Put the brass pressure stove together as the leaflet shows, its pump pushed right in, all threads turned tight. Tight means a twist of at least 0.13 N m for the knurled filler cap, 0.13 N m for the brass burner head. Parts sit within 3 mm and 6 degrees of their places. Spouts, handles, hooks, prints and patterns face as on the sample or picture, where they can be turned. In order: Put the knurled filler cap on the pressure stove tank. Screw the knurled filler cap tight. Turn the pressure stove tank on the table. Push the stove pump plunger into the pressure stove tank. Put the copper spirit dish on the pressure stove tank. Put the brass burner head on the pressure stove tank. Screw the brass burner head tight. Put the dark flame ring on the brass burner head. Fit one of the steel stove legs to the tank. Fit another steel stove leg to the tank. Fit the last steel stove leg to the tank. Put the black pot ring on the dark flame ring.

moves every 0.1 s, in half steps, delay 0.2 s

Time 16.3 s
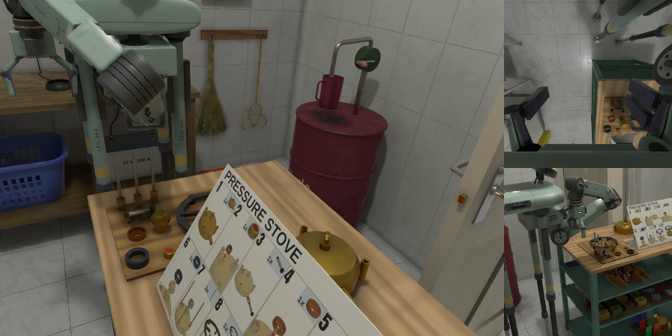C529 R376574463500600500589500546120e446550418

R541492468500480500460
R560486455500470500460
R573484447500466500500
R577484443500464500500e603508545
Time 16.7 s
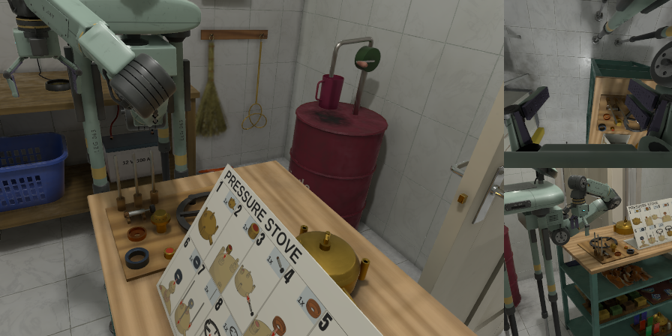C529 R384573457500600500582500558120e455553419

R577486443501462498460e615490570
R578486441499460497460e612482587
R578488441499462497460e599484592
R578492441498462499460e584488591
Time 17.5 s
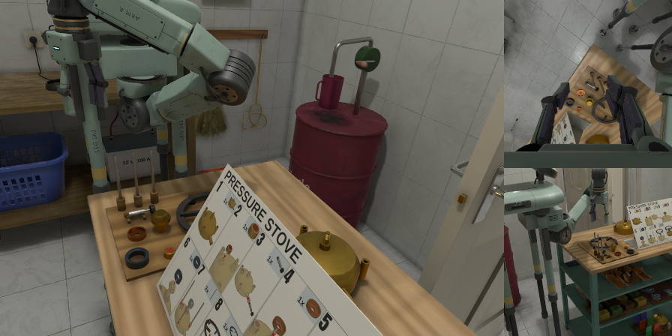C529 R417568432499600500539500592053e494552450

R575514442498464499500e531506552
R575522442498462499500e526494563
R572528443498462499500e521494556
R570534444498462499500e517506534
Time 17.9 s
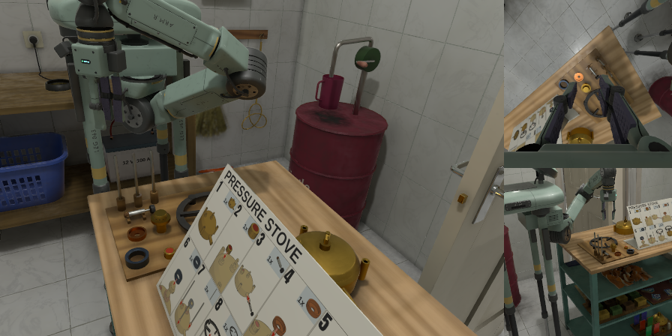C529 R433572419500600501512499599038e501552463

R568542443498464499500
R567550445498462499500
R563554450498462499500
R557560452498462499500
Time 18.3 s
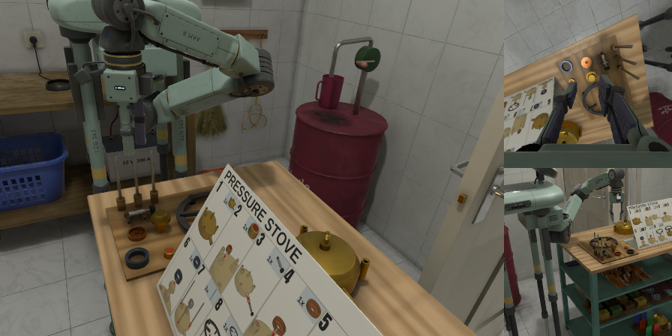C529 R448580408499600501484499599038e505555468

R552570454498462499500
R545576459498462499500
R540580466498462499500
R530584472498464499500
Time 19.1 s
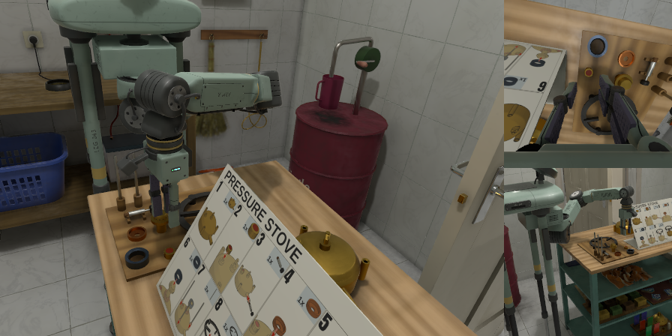C529 R466612394499600501436499577038e510567471

R501530498500494500500
R500514500
hold
hold
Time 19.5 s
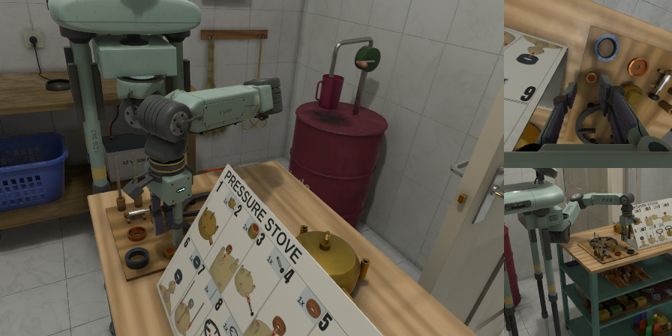C529 R466619394500600500430499572038e511569471

hold
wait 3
R497524503
R492548507498500499500
R494554508
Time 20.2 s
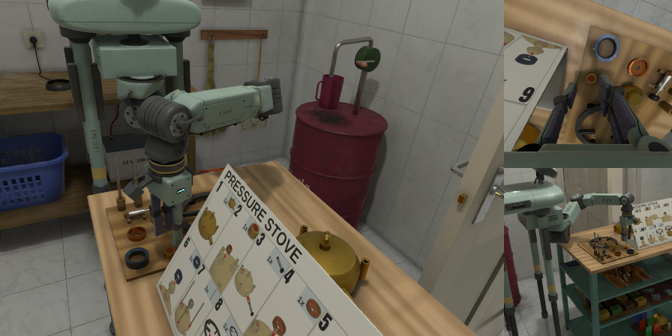C529 R466620394500600500431500572038e511570471

R496542505
R497534501
R498526499
R500516500
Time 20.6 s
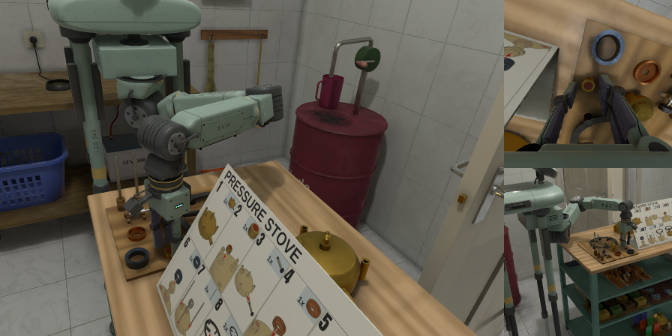C529 R465630395500600499430500572038e513574472

hold
hold
hold
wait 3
R500500500500500500462
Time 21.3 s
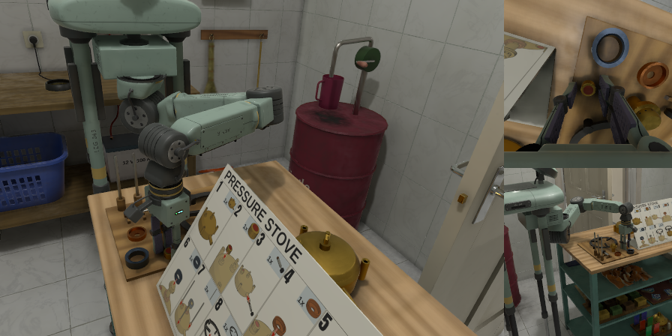C529 R465632395500600499431500572038e513575472

hold
hold
hold
hold
hold
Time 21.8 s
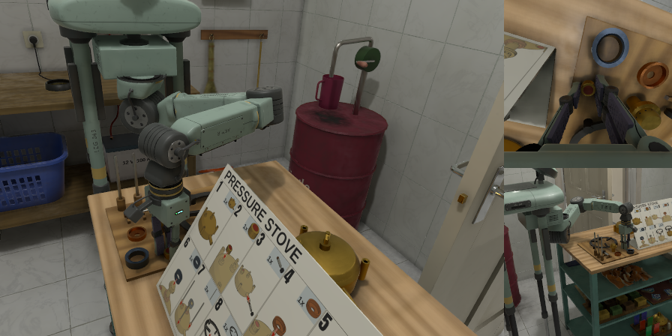C529 R465632395500600499431500572023e513575472

hold
hold
R500486500500498500500
R499464502500492500500
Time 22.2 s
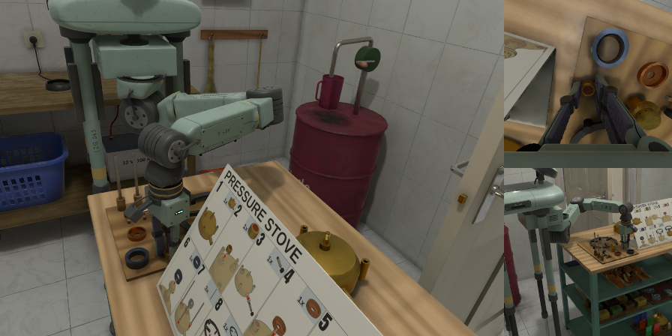C529 R465632395500600499431500572022e513575472

R501442503500482500500
R505428503500472500500
R509422504500466500500
R511418509500462500500
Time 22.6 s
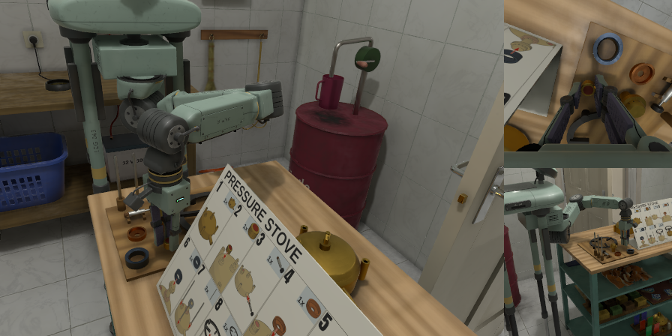C529 R465621395500600499422501563022e512569473

R515420511500462500500
R520422514502462501500
R526424514502464501500
R530428516501464498500
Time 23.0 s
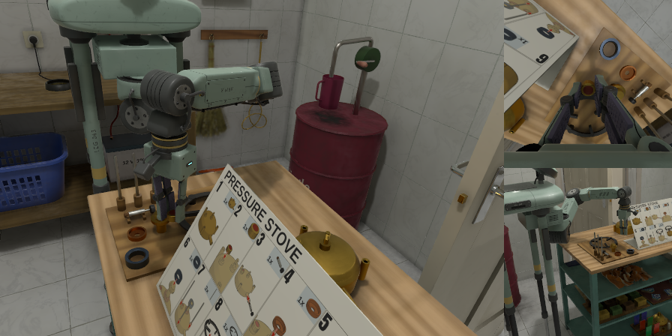C529 R468604398500600499408500539022e509559477

R536430517501464498500
R543434517500462500500
R547438517500462500500
R556442517500462500500
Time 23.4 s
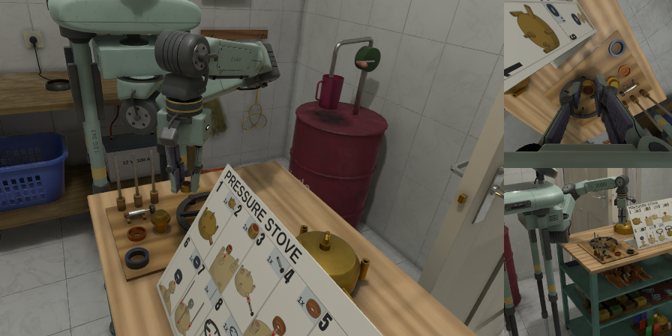C529 R476589401500600500401500513022e506551483

R561448515501464498500
R567456511501462498500
R572466507500462500500
R576474502500462500500
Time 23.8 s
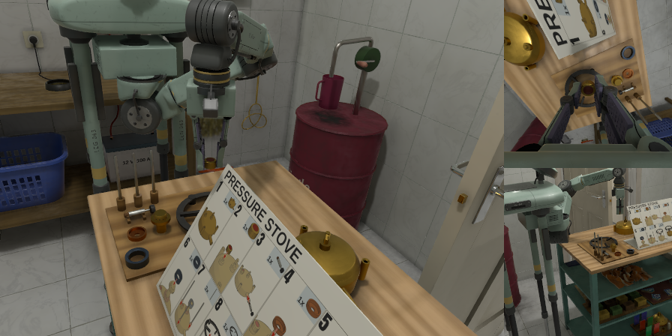C529 R488578404500600500401500485022e504546489

R581484496501462498500
R580496488501464498500
R578508483501462498500
R574518477499462497500
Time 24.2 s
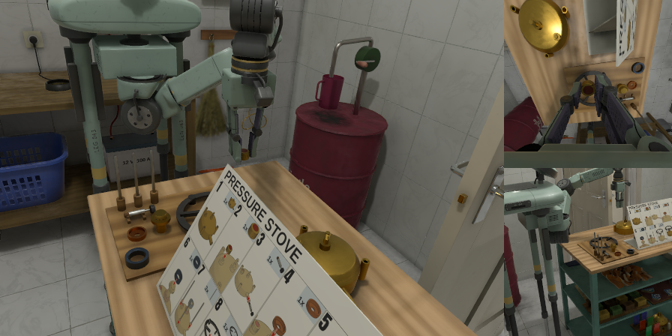C529 R505574404500600500409500458022e503544488

R570528473499464497500
R564538470499464497500
R558548469498464499500
R550556468498464499500
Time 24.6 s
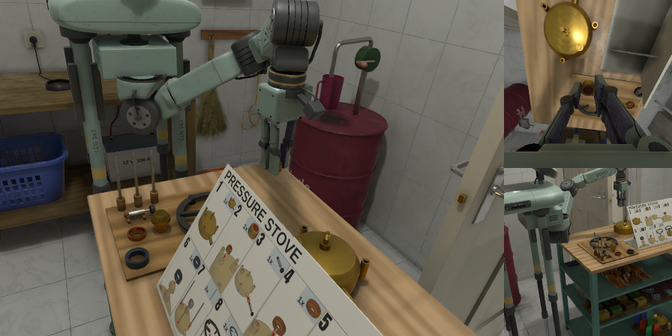C529 R520579398500600501424501435022e504546482

R542564471499462497500
R531570477501464498500
R521568483500468500500
R512558488498472499500
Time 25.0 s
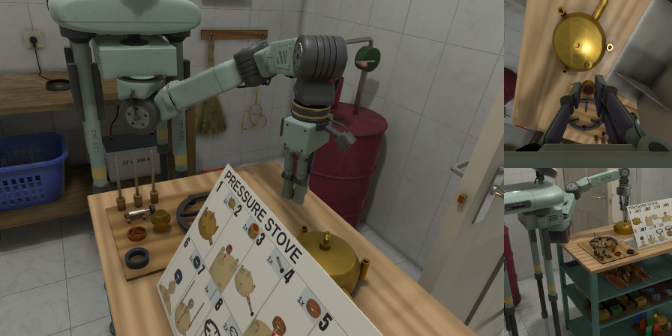C529 R529592393501600501445501417022e506552477

R505546494498480499500
R503532499500490500500
R500518500500496500500
R500508500
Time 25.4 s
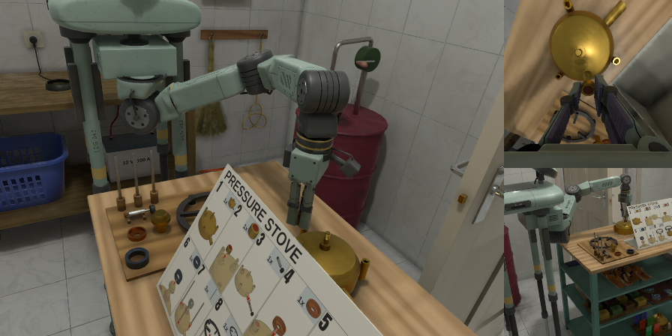C529 R531603391500600500458501409022e508556477

hold
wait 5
R500502500
R500506500
R500510500
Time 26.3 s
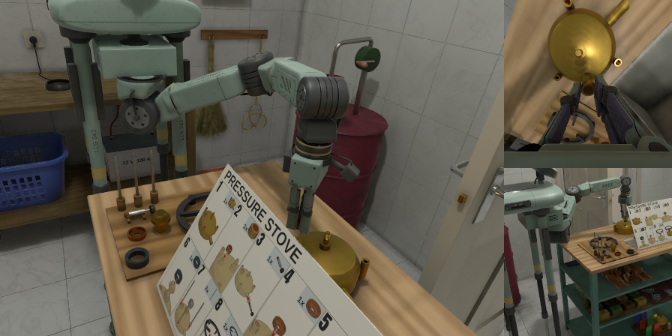C529 R531604391501600500458501409022e508556477

R502510501
R502510501
R500512500
R500512500
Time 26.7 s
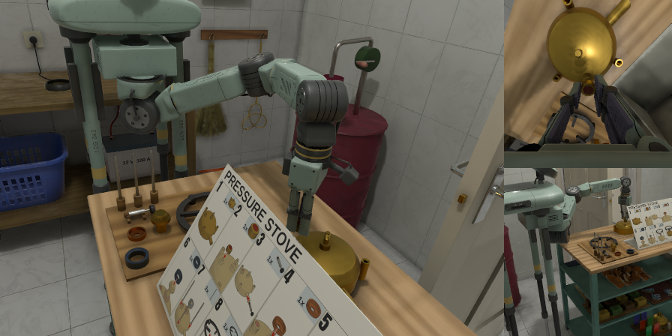C529 R531606391501600501458501409022e508557478

R500512500
R500510500
R500510500
R502510501
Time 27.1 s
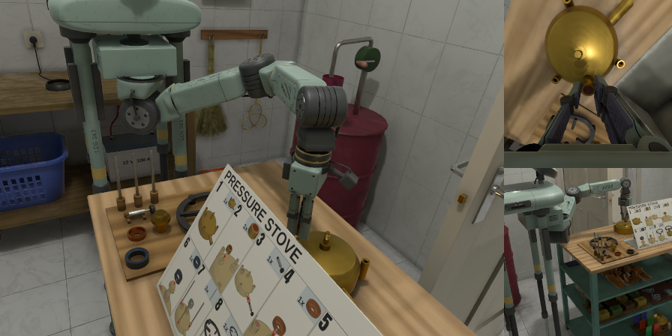C529 R531608391501600500458501409022e509558478

R502512501499500502500
R500512500
R500512500
R500510500
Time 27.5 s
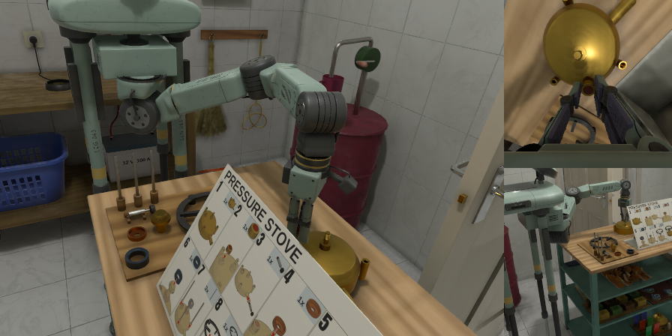C529 R532611391500600500458500409022e510559478

R500510500
R500508500
hold
hold
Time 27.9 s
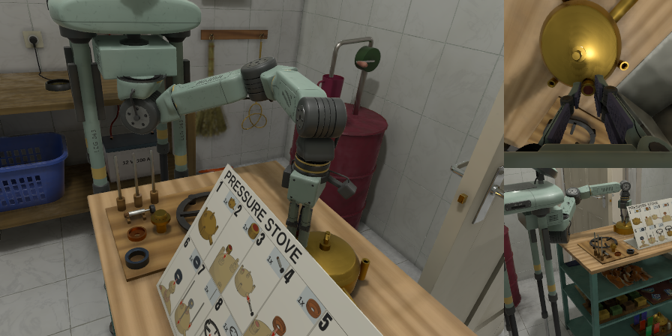C529 R532613391500600500458500409022e510560479

R502502501500518500500
R502502501500554500500
R500504500500580500500
R500502500500594500500
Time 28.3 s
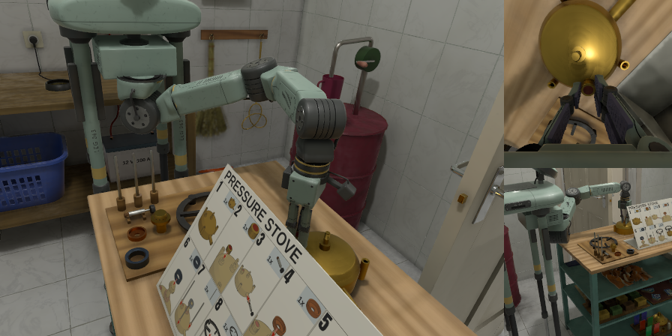C529 R532613391500600500450500414022e510561479

R500502500500588500500
R502502501500564500500
R502502501500542500500
R502502501500534500500
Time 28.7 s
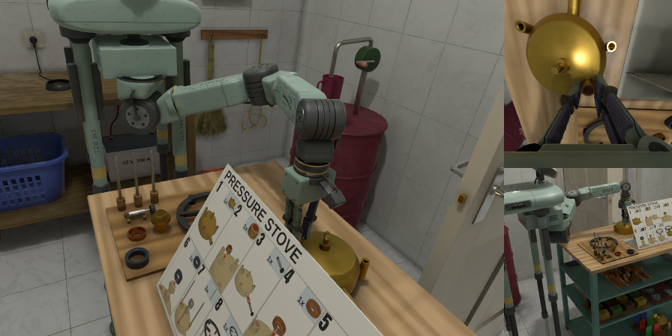C529 R532613391500600500408500460022e511564478

R502502501500532500500
R502502501500532500500
R502502501500530500500
R501502503500540500500
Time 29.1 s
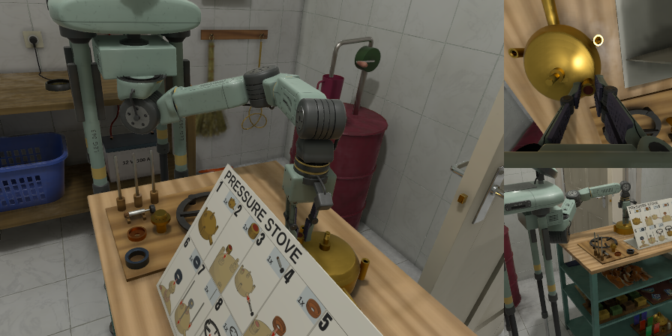C529 R532613391500600500401500485022e512565478

R501502503500564500500
R501502503500586500500
R502502501501594498500
R502502501501596498500
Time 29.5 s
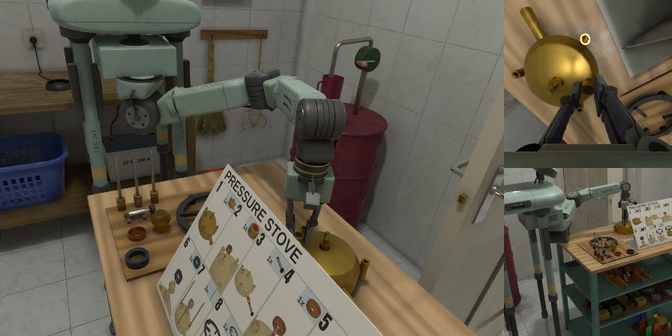C529 R531613391500600500403500523022e512567478

R502502501500596500500
R502502501500596500500
R502502501501594498500
R504502502501598498500
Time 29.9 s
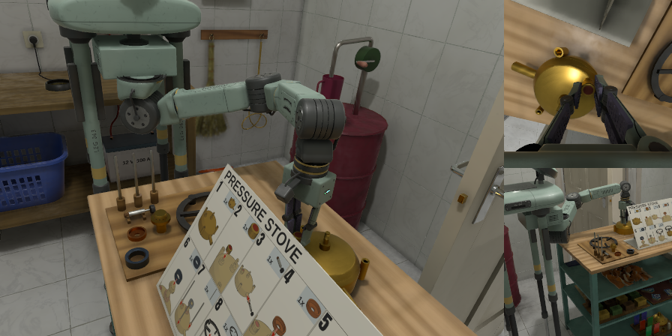C529 R531613391500600500440500580022e513569478

R504502502500592500500
R504502502500568500500
R504502502501544498500
R504502502501532498500
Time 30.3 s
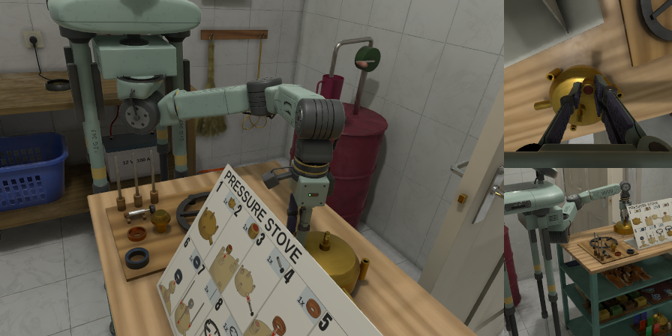C529 R531613391500600500503500600022e513571478

R504502502500530500500
R504502502500530500500
R504502502501532498500
R504502502501540498500
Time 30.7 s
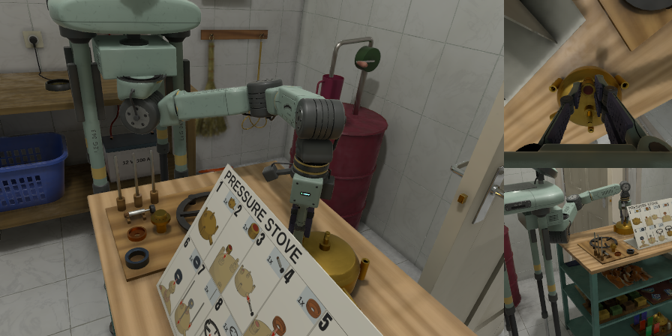C529 R531613391500600500528500596022e514572478

R504502502501562498500
R504502502501582498500
R504502502501592498500
R504502502501586498500
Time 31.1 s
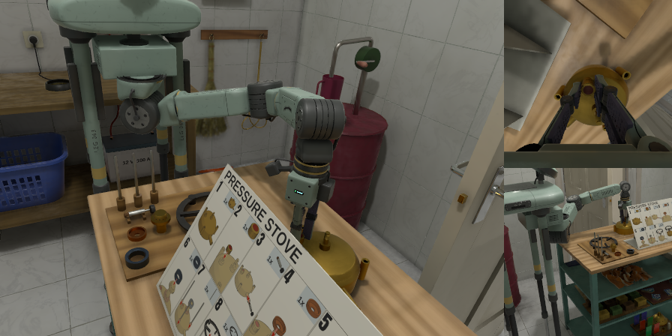C529 R531613391500600500562500578022e514573477

R504502500501556498500
R503502499501520498500
hold
hold
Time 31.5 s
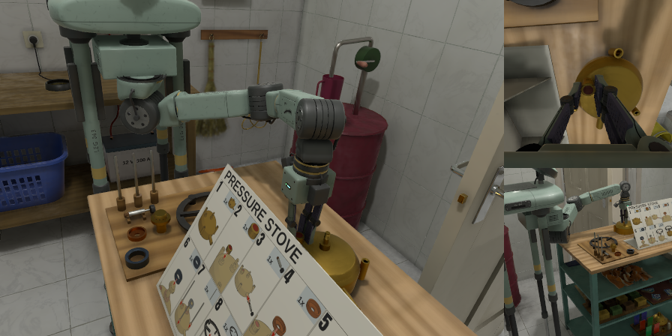C529 R531613391500600500592500539022e514574477

R500500500500500500500
hold
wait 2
R500500500500500500510
hold
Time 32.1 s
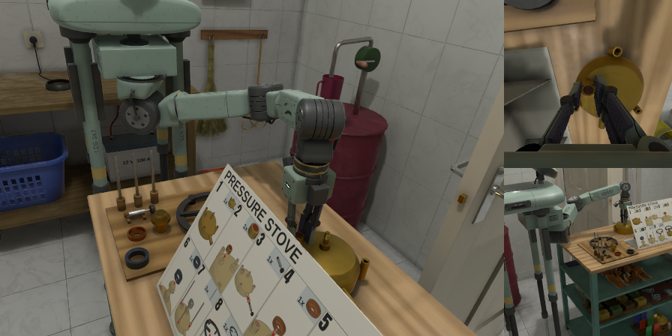C529 R531613391500600500592500538022e514574477

hold
hold
R500500500500488500500
R502502501500458500500
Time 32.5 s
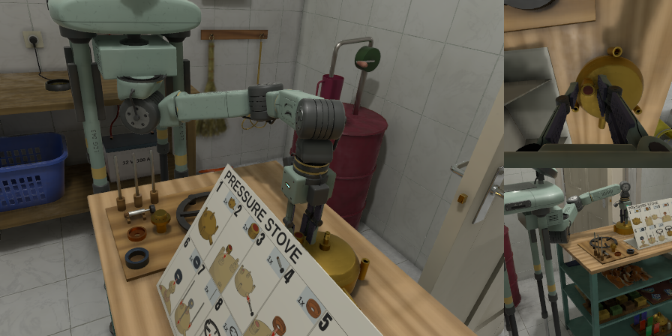C529 R531613391500600500592500538032e514574477

R504502502501426498500
R502502501501406498500
R500500500500398500500
R500500500499394502500
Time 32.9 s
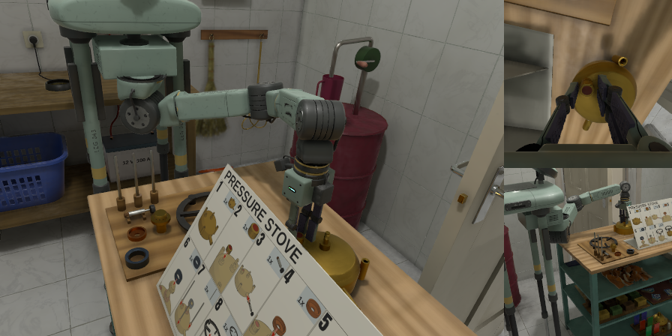C529 R532613391501600500564499576032e514573477

R500500500498392499500
R500500500500394500500
R500500500500392500500
R500500500500390500500
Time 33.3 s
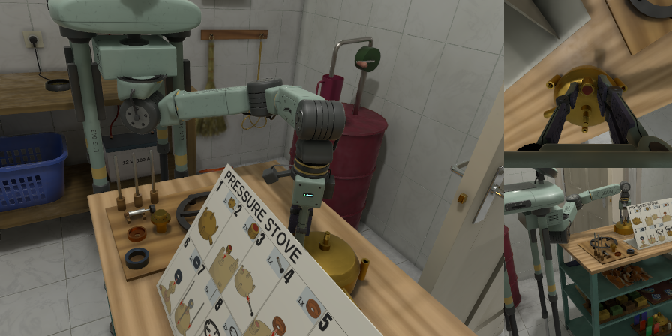C529 R532613391500600500493500600032e513571478

R500500500500392500500
R502500501500392500500
R500500500498394499500
R500500500498392499500
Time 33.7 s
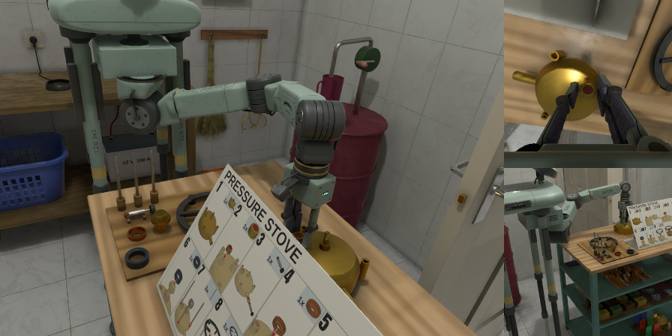C529 R532614391500600500424500565032e513568478

R500500500500392500500
R500500500500394500500
R500500500500392500500
R500500500500392500500
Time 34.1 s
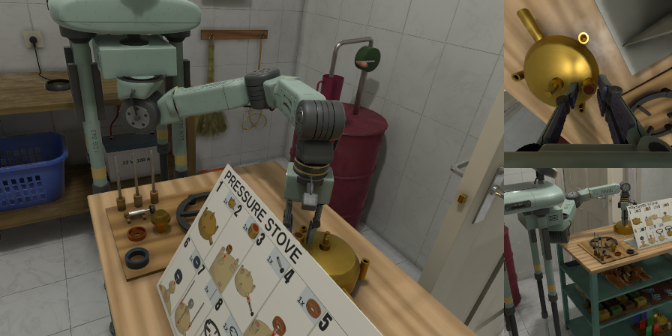C529 R532614391500600500400500492032e512565479

R500498500500392500500
R500500500500394500500
R500500500498390499500
R500500500498392499500
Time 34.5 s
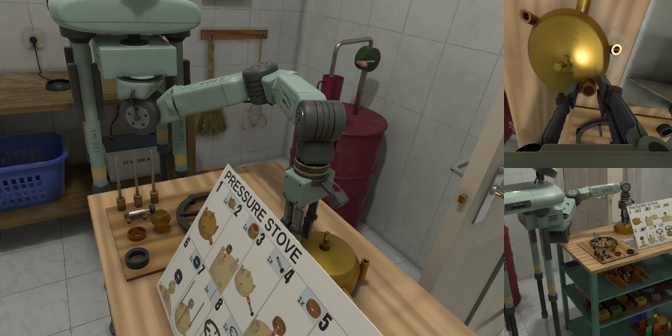C529 R532614391500600500435500424032e510561479

R500500500500394500500e502504501
R500500500500392500500
R500500500500390500500
R500500500500390500500e500504500
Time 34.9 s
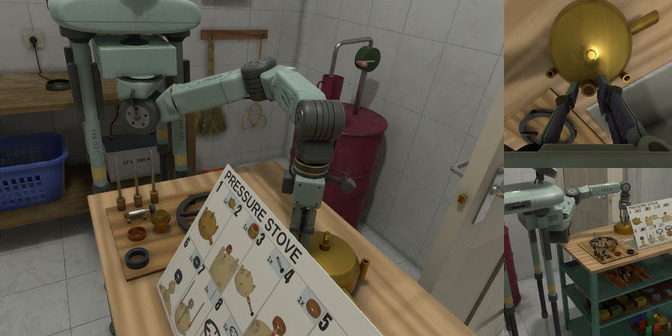C529 R532614391500600500507500400032e510560479

R500498500498394499500e504512500
R500502500499392502500
R500500500500394500500
R500500500500402500500
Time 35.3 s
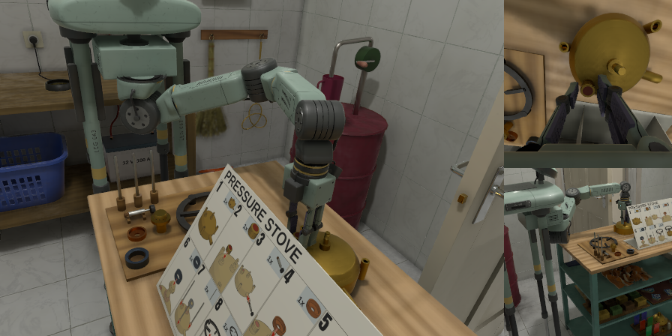C529 R532614391500600500576500435032e510560479

R500498500500420500500
R502500501500456500500
hold
hold
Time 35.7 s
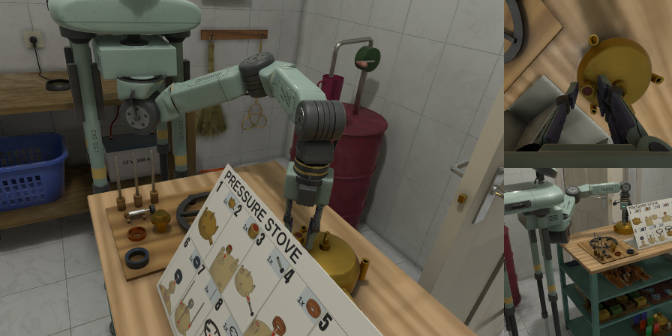C529 R532613391500600500599500486032e508557479

R500500500500500500468
hold
hold
R500500500
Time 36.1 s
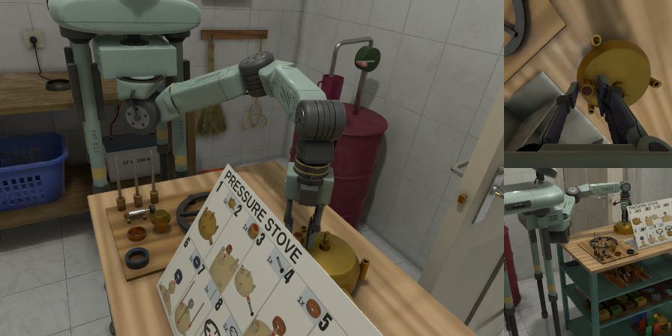C529 R532613391500600500599500487026e508557479

hold
hold
R503500499500502500500
R503500499500526500500
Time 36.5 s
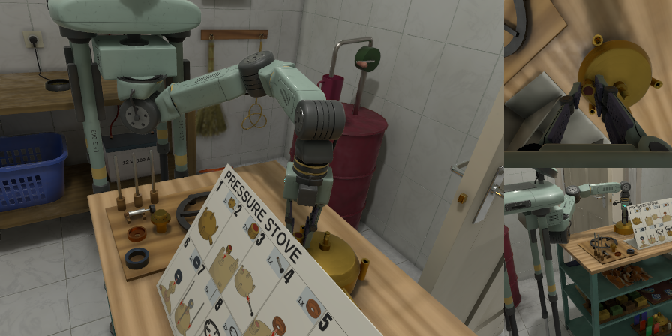C529 R531613391500600500599500487022e508557479

R502500501498560499500
R500500500498586499500
R500500500500600500500
R500500500500606500500
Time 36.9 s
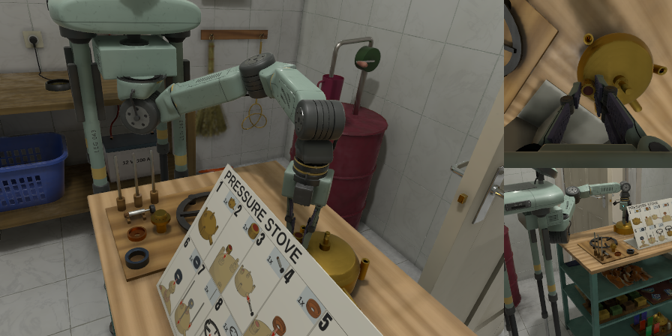C529 R531613391500600500587500451022e509559479

R500500500500608500500
R500500500500606500500
R498500499500606500500
R498500499500586500500
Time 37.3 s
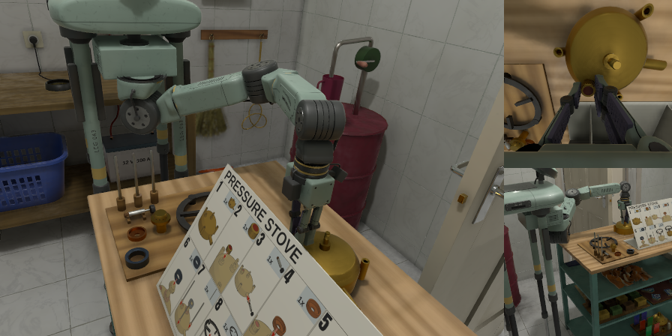C529 R532614391500600500528500404022e511563479

R497500501500560500500
R497500501500542500500
R499500502500536500500
R497500501500536500500
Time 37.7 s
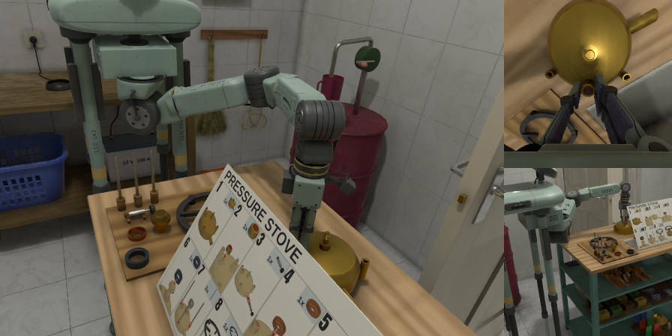C529 R532614391500600500479500402022e512565479

R497500501500536500500
R497500501502556501500
R499500502502584501500
R499500502502602501500
